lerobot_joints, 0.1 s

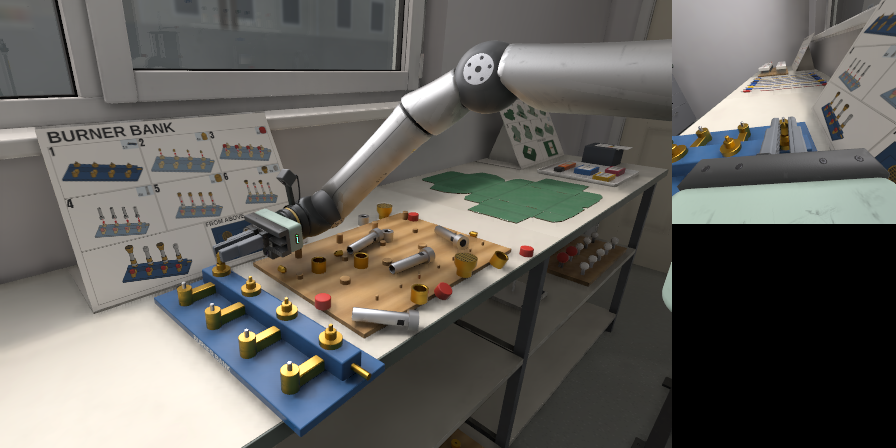R joints 65 83 15 58 82 69 41, 598 -464 78, 93 34 -11, 34 -94 0, 11. Torso joints 543. Base. Camera 655 156 358, -35 -86 -36, -93 37 1
{"j1.pos": 64.7, "j2.pos": 82.6, "j3.pos": 15.3, "j4.pos": 58.1, "j5.pos": 81.9, "j6.pos": 69.0, "j7.pos": 40.5, "grip.pos": 10, "t1.pos": 543.1, "forward.pos": 0.0, "left.pos": 0.0, "turn_left.pos": 0.0}

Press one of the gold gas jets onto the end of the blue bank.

{"j1.pos": 64.6, "j2.pos": 82.6, "j3.pos": 15.2, "j4.pos": 58.0, "j5.pos": 81.8, "j6.pos": 69.0, "j7.pos": 40.5, "grip.pos": 0, "t1.pos": 543.0, "forward.pos": 0.0, "left.pos": 0.0, "turn_left.pos": 0.0}
